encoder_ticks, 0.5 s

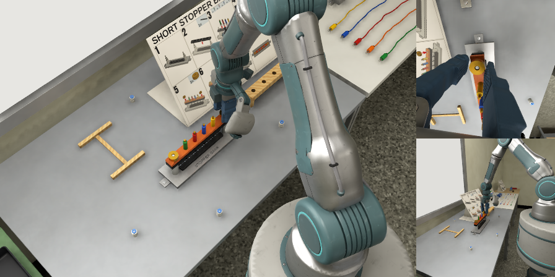R joints 18 39 115 1 26 -93, 499 -148 101, 0 0 -100, -96 27 0, 32. Torso joints 276. Camera -98 416 1187, 43 -36 -82, -64 -77 0
2248,2497,3351,2055,2339,994,32,276

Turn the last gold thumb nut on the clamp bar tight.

2265,2507,3331,2056,2352,325,32,276
